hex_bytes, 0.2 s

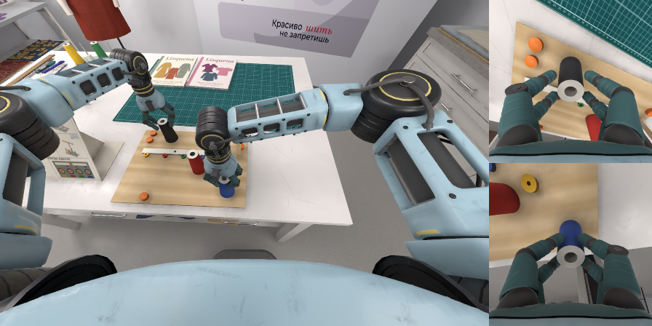R -61 457 229, 0 100 0, 98 0 -21, 17, tips 19 -15 130, 19 17 131, -19 18 130, -19 -18 131. L -320 456 479, 0 100 0, 94 0 34, 38, tips 19 27 131, 19 -27 131, -19 -27 131, -19 27 131. Base. Head 0 57. Camera 557, 0 84 54, 100 0 0

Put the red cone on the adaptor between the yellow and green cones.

83193F7167FA7FC7E4FC480080080080080080080080080080080080078B82A64D800800800A7E800800800800800800800800800800800800800800800800800
